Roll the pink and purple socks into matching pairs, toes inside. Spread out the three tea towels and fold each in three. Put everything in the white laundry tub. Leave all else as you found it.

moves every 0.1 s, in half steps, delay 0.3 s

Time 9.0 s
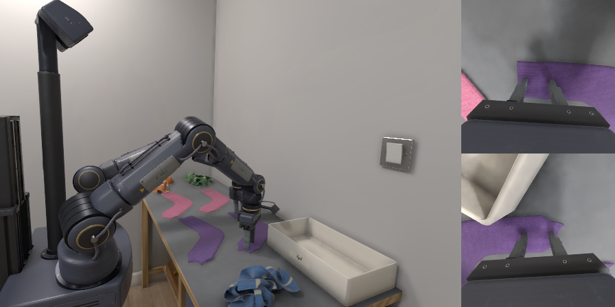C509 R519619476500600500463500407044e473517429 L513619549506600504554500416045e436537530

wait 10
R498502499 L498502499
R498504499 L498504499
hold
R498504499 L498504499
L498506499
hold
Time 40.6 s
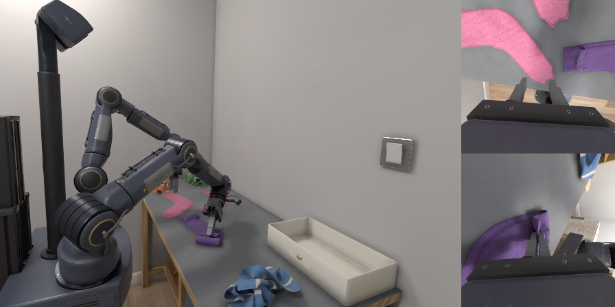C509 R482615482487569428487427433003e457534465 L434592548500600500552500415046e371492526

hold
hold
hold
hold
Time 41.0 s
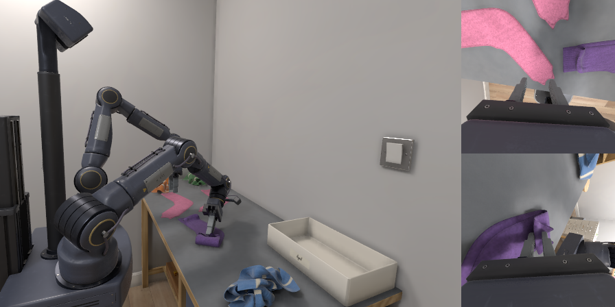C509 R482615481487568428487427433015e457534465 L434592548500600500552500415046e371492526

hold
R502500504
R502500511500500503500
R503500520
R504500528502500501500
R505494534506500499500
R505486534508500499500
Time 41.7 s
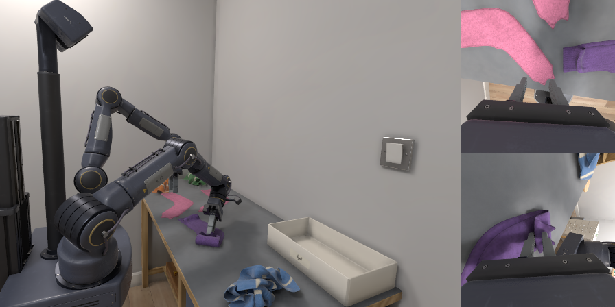C509 R483615483486568428488427433015e457537467 L434592548500600500552500415046e371492526

R503478520518500496500
R500474503528500496500
R497470490534500495500
R498470486534500495500
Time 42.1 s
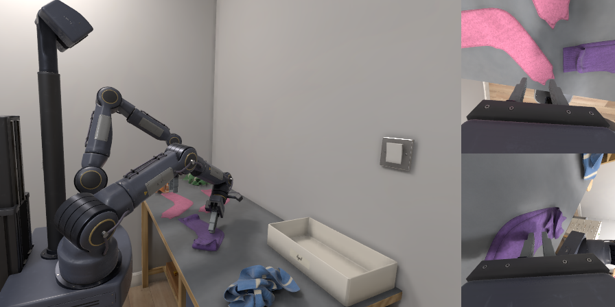C509 R484613491487571431487430430015e457537467 L434593548500600500552500415046e371492526

R498474486534500495500
R496480485534500495500
R496484482532500493500
R495486479533500492500
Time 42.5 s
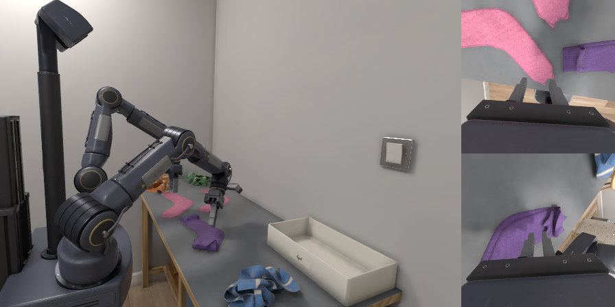C509 R484607489490586451485450415015e456519455 L434592548500600500552500415046e371492526

R496486475535500493500
R494488474534500495500
R494492474531500495500
R496494475528500496500
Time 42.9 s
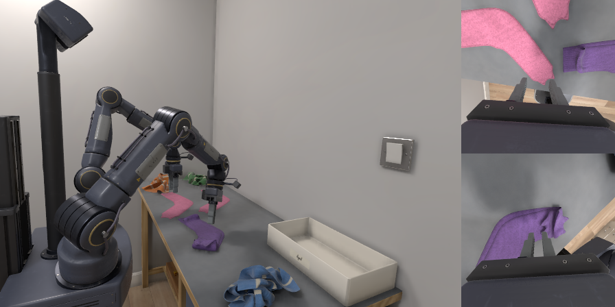C509 R483604485495596474483473405015e454506439 L434592548500600500552500415046e371492526

R495494479520500497500
R496496485514500498500
hold
hold
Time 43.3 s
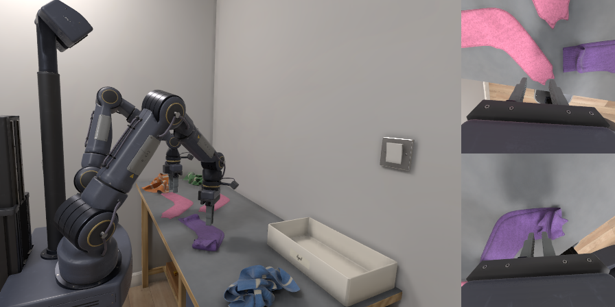C509 R482603480499600496482495402015e452499425 L434592548500600500552500415046e371492526

R498500499
hold
R499500494500500500534
R496500485503500500500
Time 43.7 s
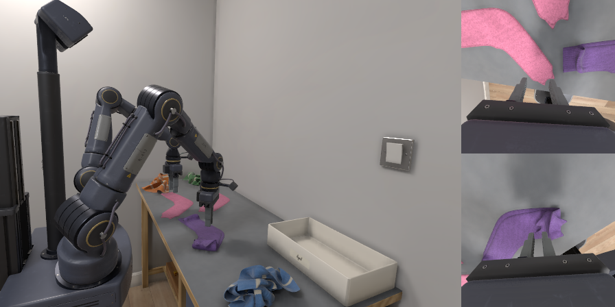C509 R482602479500600500482500402015e452498423 L434592548500600500552500415046e371492526

R494500471506502499500
R490502453510502497500
R486506441512500497500
R484510437514500498500
R484514437516502499500
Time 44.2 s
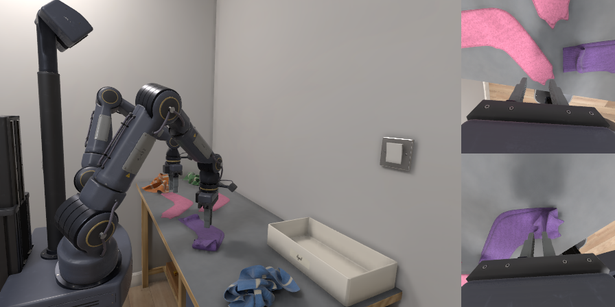C509 R481603475500600503482503402028e450496417 L434592548500600500552500415046e371492526

R485520435514502498500
R487526436512500497500
R490534446512500497500
R492538460511500498500
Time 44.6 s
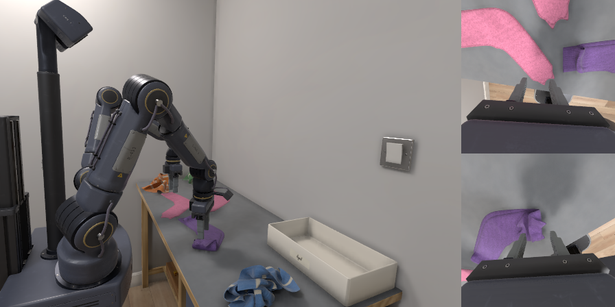C509 R477606460503599515481515403049e447493404 L434592548500600500552500415046e371492526

R495538476
R497532490
R498518496
R498504499
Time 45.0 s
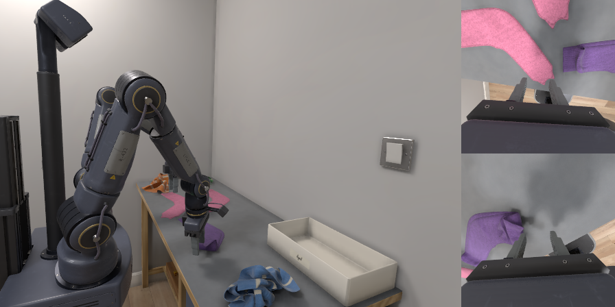C509 R476613451504597522481522404049e449494399 L434592547500600500552500415046e371492526

hold
hold
hold
hold
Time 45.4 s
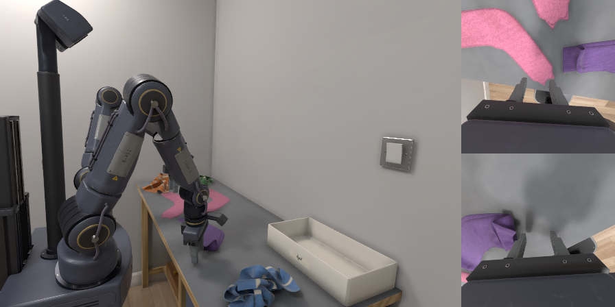C509 R476617450504597522482522404049e450494401 L434592547500600500552500415046e371492526

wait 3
R499500512
R501500523
R503500527
R504498525
R504498525
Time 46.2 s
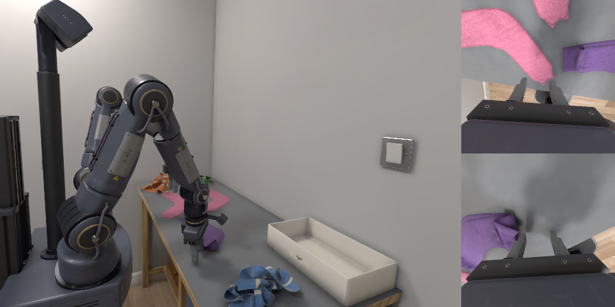C509 R476617453504598522482522404049e451495403 L434592547500600500552500415046e371492526

R504500525501498498500
R504500525
R504500522
R501498513
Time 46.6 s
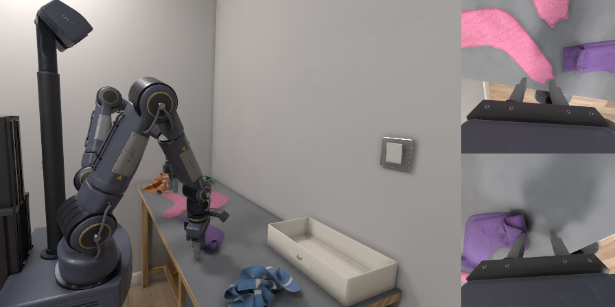C509 R477617459504597522482522404049e452495407 L434592548500600500552500415046e371492526

R499498504
hold
hold
hold
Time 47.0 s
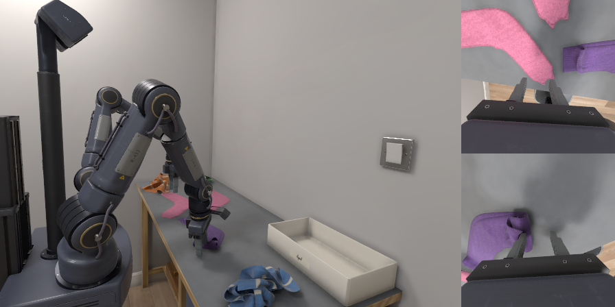C509 R478617462504597522483523404049e453496410 L434592548500600500552500415046e371492526

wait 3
R500500507
R502500518
R504500522499500502500
R505498524
R504500522
R504500522498502499500
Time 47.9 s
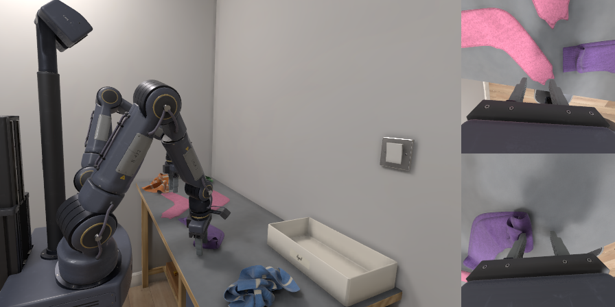C509 R478617465504597522483522404049e454497412 L434592548500600500552500415046e371492526

R502500521
R503500520
R502498511
Re508504496
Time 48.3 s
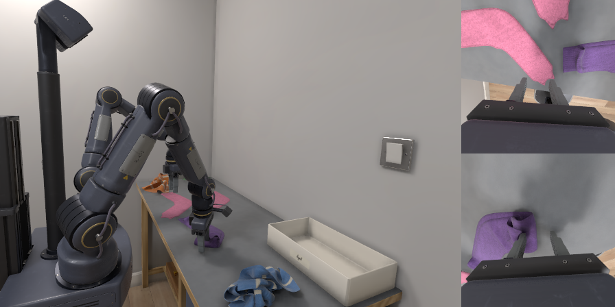C509 R479617470504598521482521404049e454498417 L434592548500600500552500415046e371492526

hold
R498500499
hold
hold
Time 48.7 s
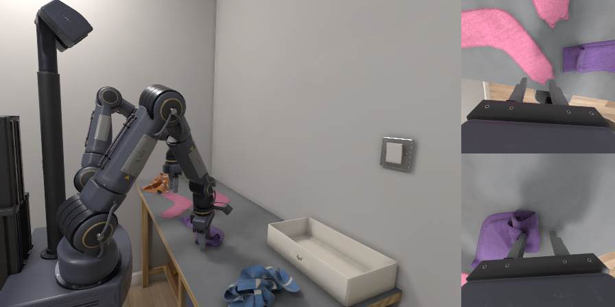C509 R480617472504598521482521404049e455498417 L434592548500600500552500415046e371492526

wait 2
R500500503499500502460
R501500506499500502460
R501500508500500500460
R500500510
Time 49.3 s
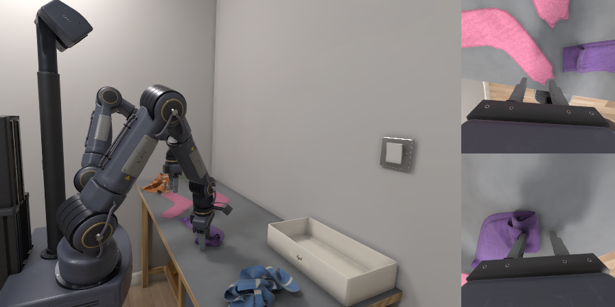C509 R480617472504598520481521404049e456498417 L434592548500600500552500415046e371492526

R500502510
R501502508
R501500508500500500466
R499500504
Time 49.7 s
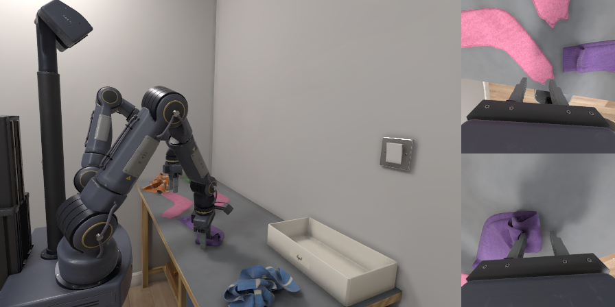C509 R480618475504598520481521404034e456499419 L434592548500600500552500415046e371492526

R499500502
hold
hold
hold
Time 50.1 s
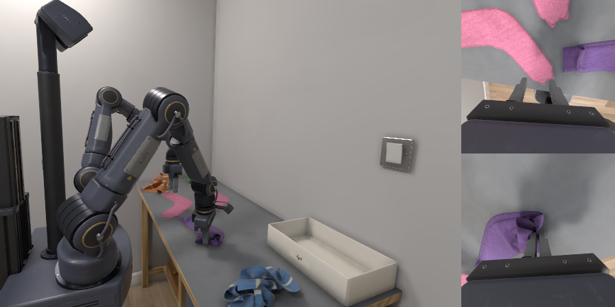C509 R480618476504598520481521404005e456499420 L434592548500600500552500415046e371492526

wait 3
R500494500497498500500
R500486500494498501500
R500476503489498502500
R501470506484496501500
R502468511479494502500
R502472514472494504500
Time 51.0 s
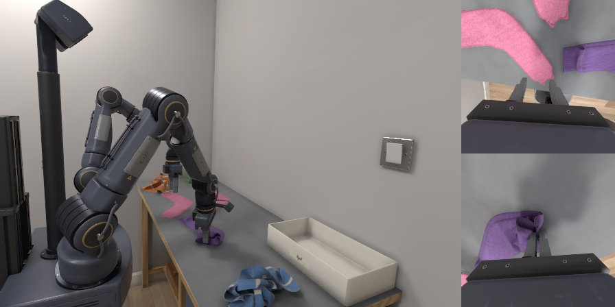C509 R480616476503598517482517403005e455499421 L434592548500600500552500415046e371492526

R502476518469494505500
R501480523470494503500
R500484524470492503500
R501490523470492503500
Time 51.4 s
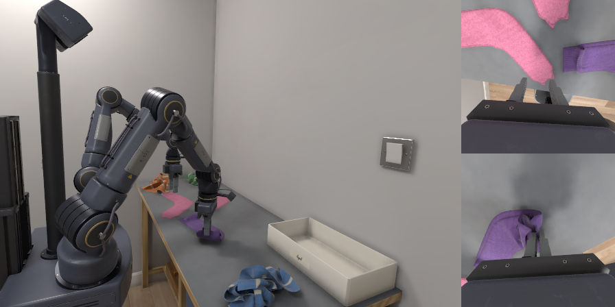C509 R481610479500600499486499401005e454500428 L434592548500600500552500415046e371492526

R501494523470492501500
R501498526470492501500
R501500526470492501500
R501502526470492501500
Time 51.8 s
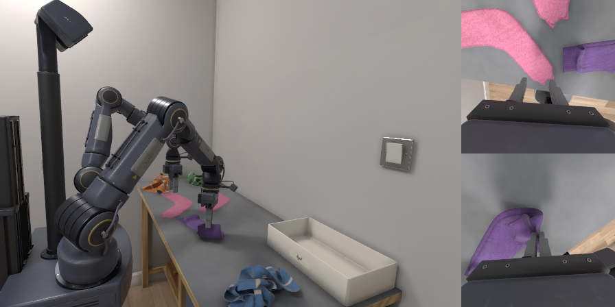C509 R482607485498597477492477403005e453507442 L434592548500600500552500415046e371492526

R500502524470492501500
R500504524469490502500
R500508524470490501500
R501512523471492499500
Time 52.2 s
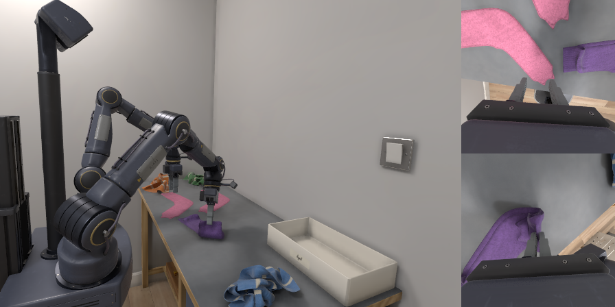C509 R482607491499589455498455411005e452518457 L434592548500600500552500415046e371492526

R499518522474492498500
R499522519476492500500
R498518513481494499500
R497512508487496498500
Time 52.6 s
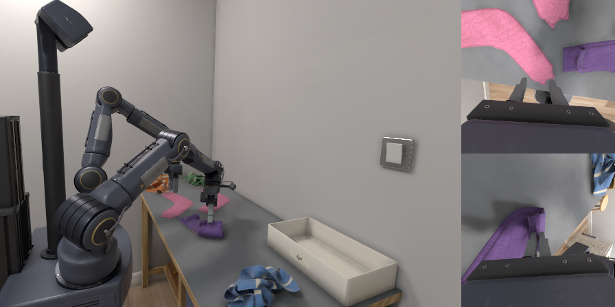C509 R482609497503577437503437423005e450535470 L434592548500600500552500415046e371492526

R499506502
hold
R500498497
hold
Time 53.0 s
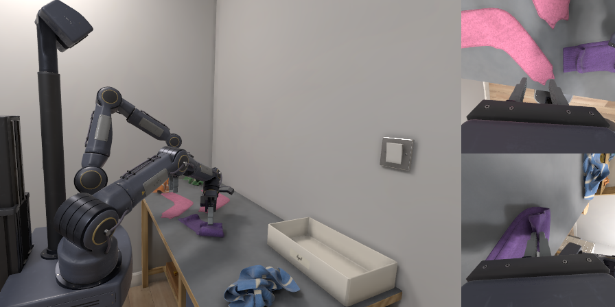C509 R482613500506569427506427432005e448545475 L434592548500600500552500415046e371492526

hold
R498504503502496501500
R499508509504492501500
R497510510506492502500
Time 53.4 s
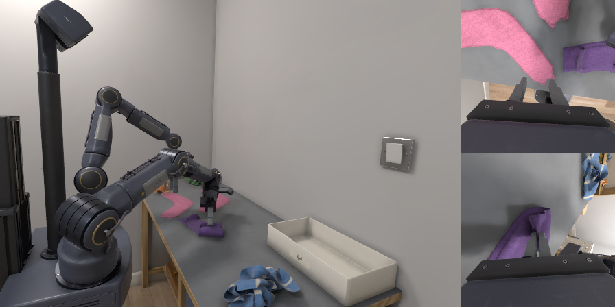C509 R482613500506569428505427432005e448545475 L434592548500600500552500415046e371492526

R497508510506492502500
R498506506
hold
hold
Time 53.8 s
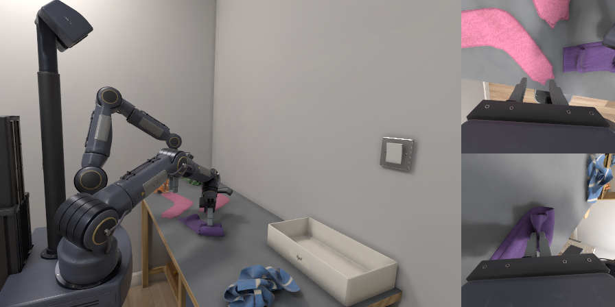C509 R482615503509571431510430429005e448545476 L434592548500600500552500415046e371492526

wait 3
R498498496
hold
hold
R500500497
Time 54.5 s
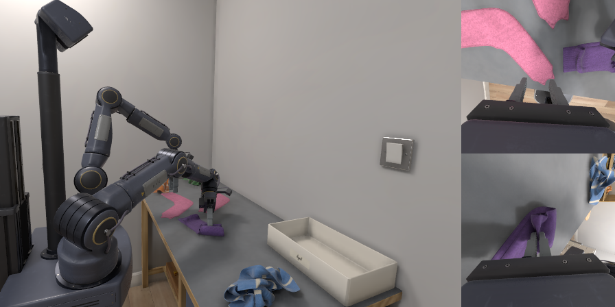C509 R481615503509572431511430429005e447545476 L434592548500600500552500415046e371492526

hold
hold
R500498497501498498513
R500496497
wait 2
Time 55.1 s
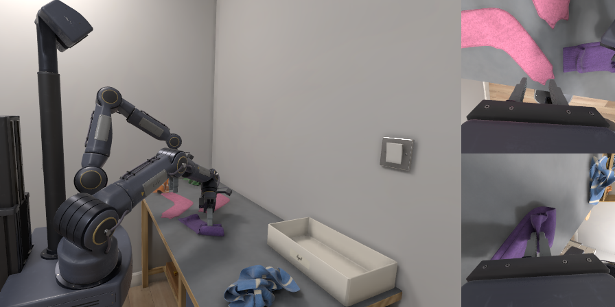C509 R481615503510572431511430429005e447544476 L434592548500600500552500415046e371492526

hold
hold
hold
hold
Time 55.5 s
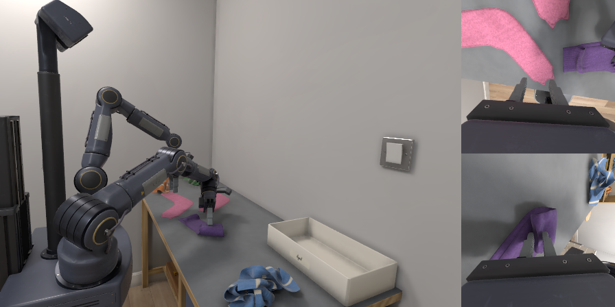C509 R481615503511572431511430429018e447544475 L434592548500600500552500415046e371492526

R498498506503500500500
R497496515507502500500
R495490521510502503500
R495482524515500503500
R495472521522500504500
R495464511528500503500
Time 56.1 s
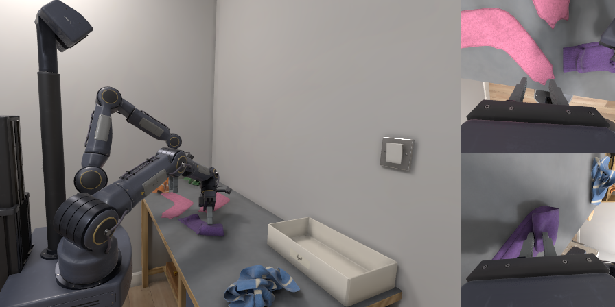C509 R481614506509575434511434426018e447544476 L434592548500600500552500415046e371492526

R500458500532500503500
R500462490534500505500
R502470484533500506500
R502478480533500506500
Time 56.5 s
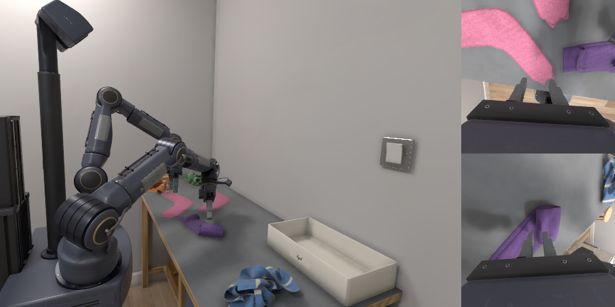C509 R480607509508586450512450415018e448531469 L434592548500600500552500415046e371492526

R503486475531500505500
R503490472531500505500
R503494468531500505500
R504494464529500504500
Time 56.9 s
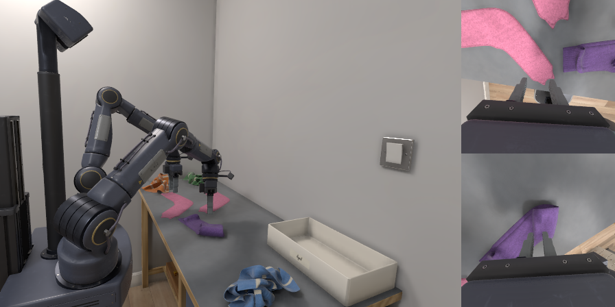C509 R481602504504597476514475404018e451515454 L434592548500600500552500415046e371492526

R505494459529502504500
R504496461526500504500
R503498468519500504500
R501498478513500502500
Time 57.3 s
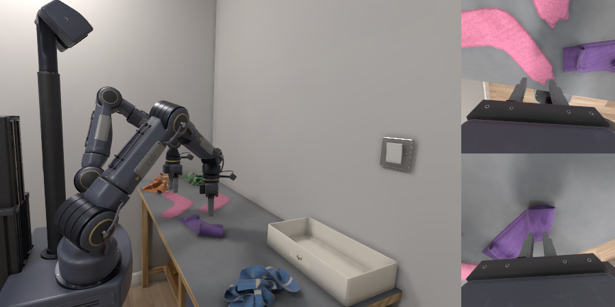C509 R482601498501600495514495401018e454505438 L434592548500600500552500415046e371492526

R501498488
hold
hold
hold
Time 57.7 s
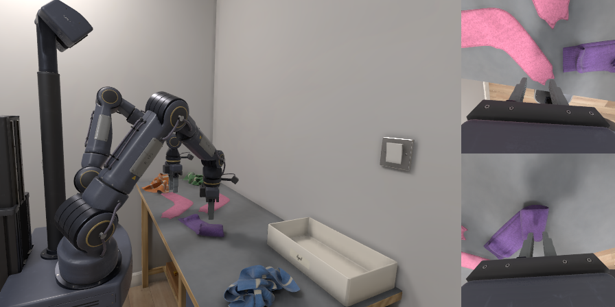C509 R483601493499600506514506401018e455501429 L434592548500600500552500415046e371492526

R504496488 L507500490502502501509
R510492475 L517500480502506501500
R520488458 L526500467504508501500
R525484444497500500500 L536500457504510501500
R528482434 L545502448506514502500
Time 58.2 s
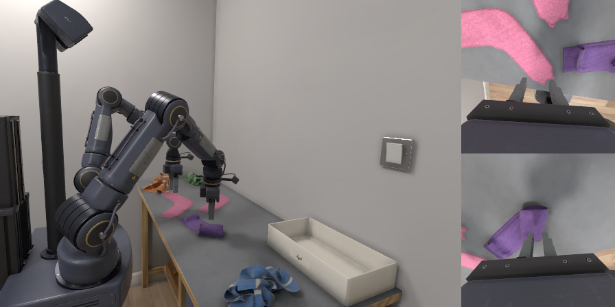C509 R483601491499600506514506401018e455501427 L436593546500600500551501414046e373492527

R531482433498500499500 L549504446506514502500
R532482432497500498500 L547506445506514502500
R530482431496500499500 L548508444506516502500
R528484434 L547510445506516502500
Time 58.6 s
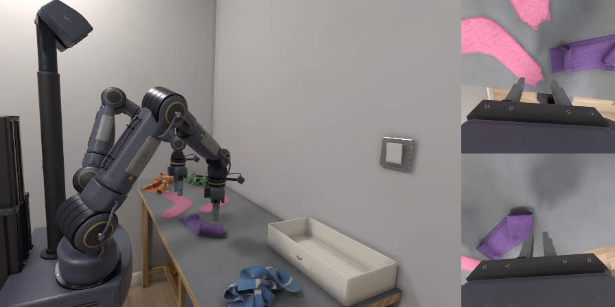C509 R489597479499600505514505401018e455498418 L444593537499600504543505410055e380493526

R528486434497500500500 L547512445504514501500
R528486434 L547512445506514502500
R527486436496500499500 L546512447506514502500
R526488437 L544514446506516502500
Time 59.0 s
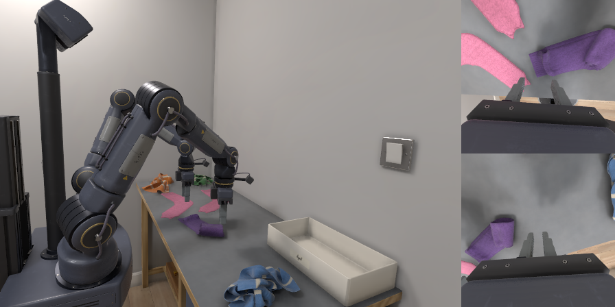C509 R496594465500600503514503401018e454496409 L455595525498600509533509406055e392495524

R525490439 L544514446506516502500
R524490436498498499500 L551514440507516500500
R524490433498496499500 L556516437510518500500
R522490435500496500500 L554520435510518500500
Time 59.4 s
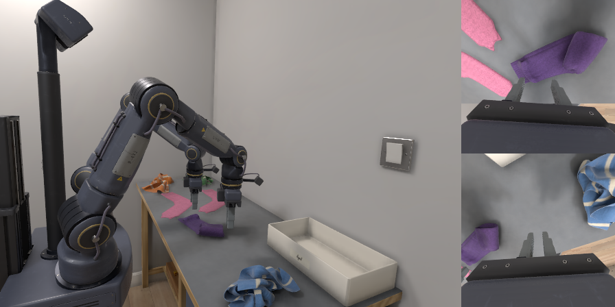C509 R502592451500600500514500401018e452495402 L465599513497599514521514403055e405498519

R520490438500496500500 L552524439510518500500
R518492444500496500500 L541528450510518500500
R515494452500496500500 L530530465510516500500
R511496464 L516538482507512500500
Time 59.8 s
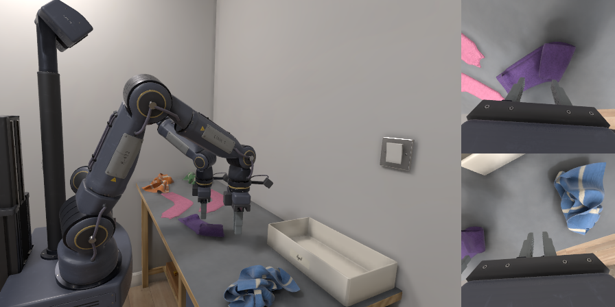C509 R508590436500600500517500401018e451495395 L477603499498598521508521403055e418504509

R509498477 L504544495503508500500e526524494
R505498486 L499542502
R503498492 L499532502
L497516500
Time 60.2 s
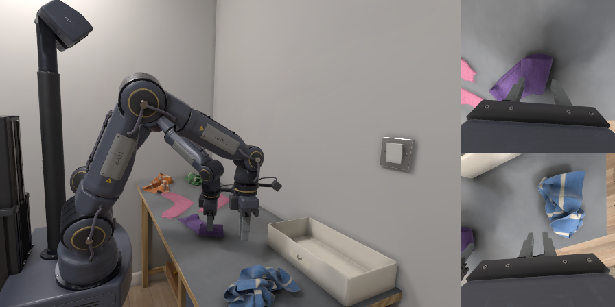C509 R511589427500600500519501402018e450495393 L483611493500596528498528404055e426509504

L497504500
hold
hold
hold
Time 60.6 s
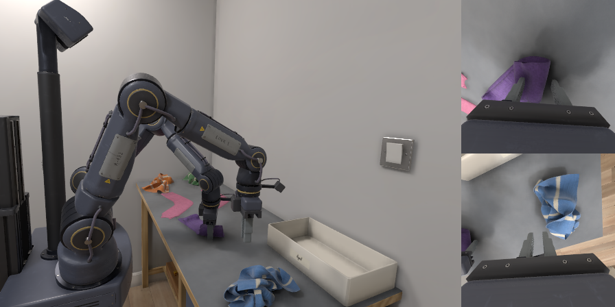C509 R512589425500600500519500402018e450495392 L483617493501596528497528404055e428511504

hold
R495498504
hold
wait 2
L498500506500500500496
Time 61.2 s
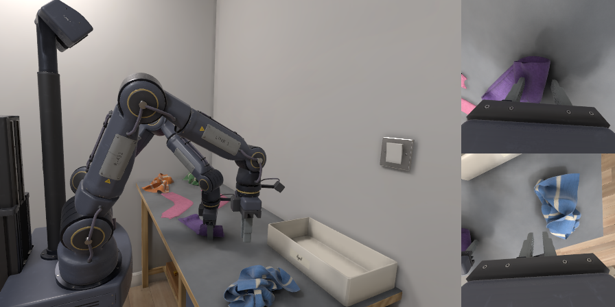C509 R512589426500600500519500402018e450495392 L483617493501596527497527404055e428511504

L497502508
L499502509500500500496
L499502509
L497502510500500500496
L497502510
